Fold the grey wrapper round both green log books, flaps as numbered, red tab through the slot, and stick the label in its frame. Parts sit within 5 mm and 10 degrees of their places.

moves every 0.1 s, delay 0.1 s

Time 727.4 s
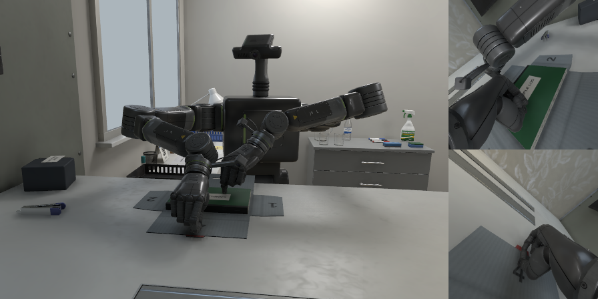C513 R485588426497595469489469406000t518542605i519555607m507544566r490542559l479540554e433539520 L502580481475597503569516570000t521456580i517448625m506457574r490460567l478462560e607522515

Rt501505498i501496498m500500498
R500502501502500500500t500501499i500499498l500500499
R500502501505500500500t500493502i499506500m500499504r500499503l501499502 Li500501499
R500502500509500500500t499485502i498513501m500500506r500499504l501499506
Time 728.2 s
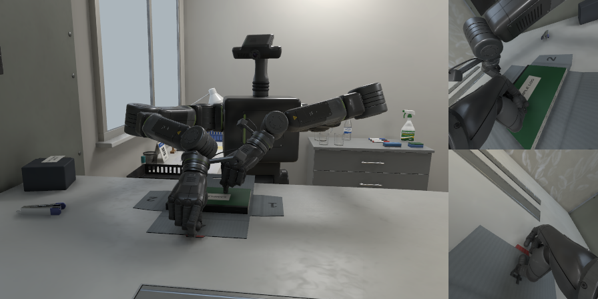C513 R485588426499599487488487402012t517529605i517568608m506543573r490541563l478539558e437537518 L502580481475597503569516570000t521456580i518454624m506457574r490460567l478462560e606522515

R501499499518500498500t500490502r500500502
R501498500519500498500t500494500r500500502
R501496500519500498500t501499499
R502496501517500498500t500502499r500499501 Li499498500
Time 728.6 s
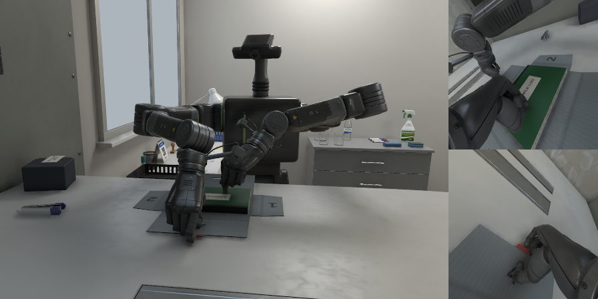C513 R484588426501599511488511401024t517518606i517569608m506544574r490541565l478539559e444536514 L502580481475597503569516570000t521456580i518453624m506457574r490460567l478462560e607522515

R502497502515500498500t500505500
R502497504510500499500t500506500
R502497506504500500500t500505501 Li500498501
R501496507497500501500t500503500e490494504 Li500498501
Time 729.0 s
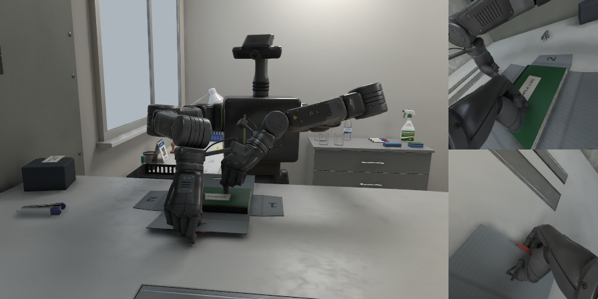C513 R485587427503596529488529405019t517523606i517569607m506544574r490540566l478539559e455536510 L502580481475597503569516570000t521456580i518454624m506457574r490460567l478462560e607522515

R500493507493500501500
R501491507490500501500
R502492508490500501500
R503494506492500501500
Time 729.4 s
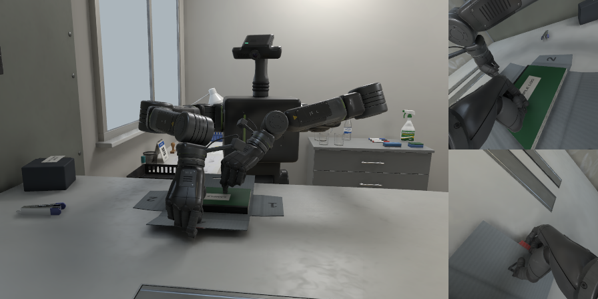C513 R485586429502598520488520403017t517525606i517569608m506544574r490540566l478539559e449534512 L502580481475597503569516570000t521456580i518452625m506457574r490460567l478462560e607522515

hold
Li499499500
hold
Ri500499500
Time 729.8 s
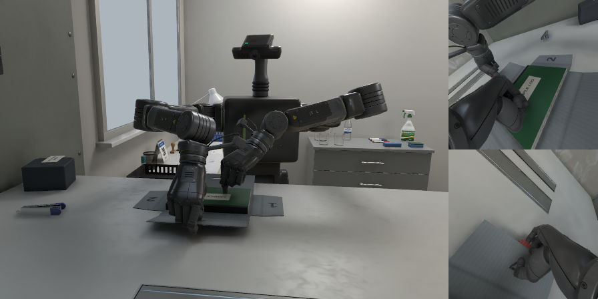C513 R485585430502599515488515402017t517525606i517569608m506544574r490540566l478539559e445533514 L502580481475597503569516570000t521456580i517452624m506457574r490460567l478462560e607522515

Li500501500
R501500501 Li499500500
R500502501501500500500 Li500501500
R500504501 Li500499500
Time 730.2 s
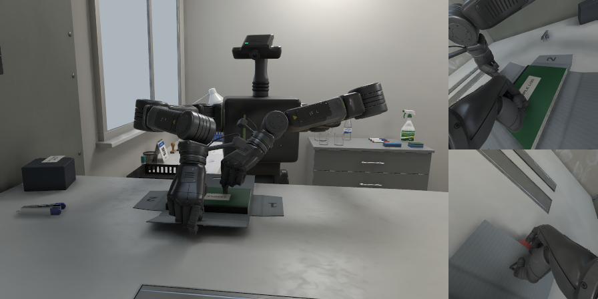C513 R485585430502599515488515402016t517525606i517569608m506544574r490540566l478539559e445533514 L502580481475597503569516570000t521456580i517453624m506457574r490460567l478462560e607522515

R500504502500500500500
R501504502497500500500
R501504502495500501500 Li499497501
R501504502493500501500i500499499 Li499497501
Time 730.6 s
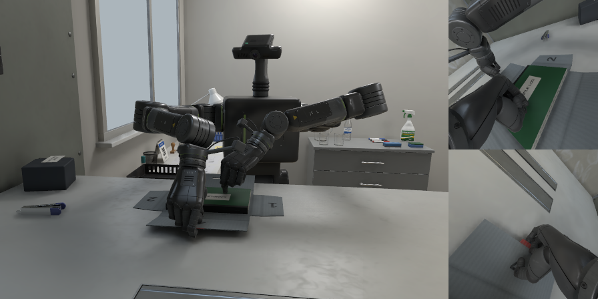C513 R485587430502599514488514402016t517525606i517569608m506544574r490540566l478539559e444534514 L502580481475597503569516570000t521456580i517452624m506457574r490460567l478462560e607522515

R501503502491500501500
R501503502490500501500
R501503502489500502500t500499502
R501502501488500502500t500498503i500496498
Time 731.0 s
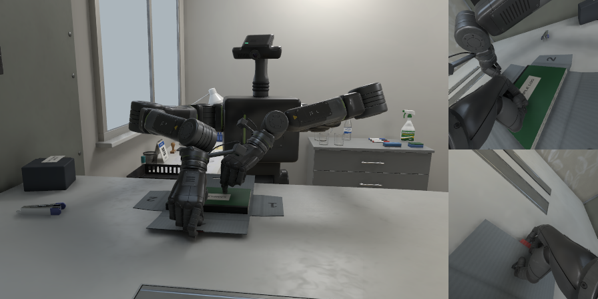C513 R485588430500600503488503401017t517526604i517571609m506544574r490540566l478539559e441535516 L502580481475597503569516570000t521456580i517451625m506457574r490460567l478462560e607522515

R501501502488500502500
R500500503488500501500 Li500499500
R501499504488500501500e490500506
R501499505490500501500t500498502i500496498
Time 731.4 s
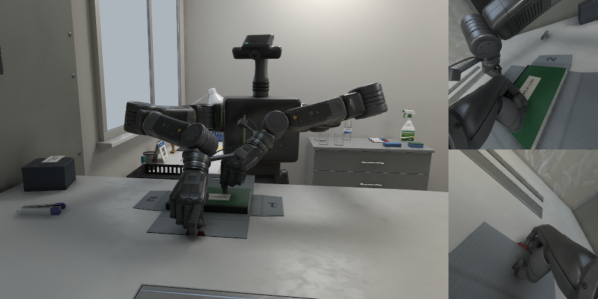C513 R485588429498599487488487402016t517526606i517569608m506544574r490540566l478539559e436535518 L502580481475597503569516570000t521456580i517451625m506457574r490460567l478462560e607522515

R501500507493500501500 Li500503499
R502501508498500501500i500497499 Li499498501
R502502509502500500500t500497502 Li500503499
R502502507507500499500t500496501 Li500501499
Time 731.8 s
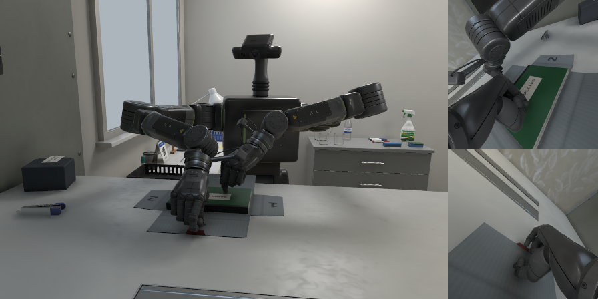C513 R485588431497598481488480403015t517526607i517569607m506544574r490540566l478539559e433535520 L502580481475597503569516570000t521456580i517452624m506457574r490460567l478462560e607522515

R502503506510500499500 Li500502499
R502503504510500499500
R501502503508500500500t500497501 Li500504499
R501502503505500500500 Li500502499
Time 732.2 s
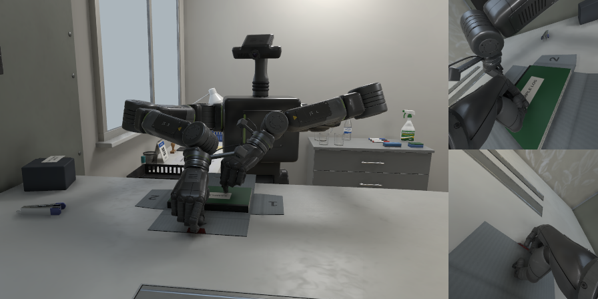C513 R485588432499600492487492401017t517524607i517568607m506544574r490540566l478539559e435534519 L502580481475597503569516570000t521456580i518455623m506457574r490460567l478462560e607522515

Ri500499500 Li501504498
Rt500499500 Li500498501
Ri500499501 Li499495502
R501501502 Li499495502
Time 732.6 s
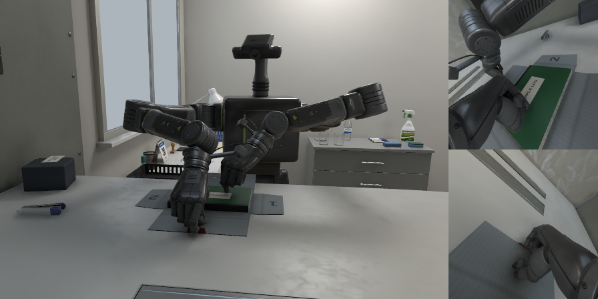C513 R485588433499600495488494401018t517524607i517568607m506544574r490540566l478539559e436534519 L502580481475597503569516570000t521456580i518456623m506457574r490460567l478462560e607522515

Ri500499501 Li499496502
Li499496502
Rt500501500
Li500499500
L501501500i500501500
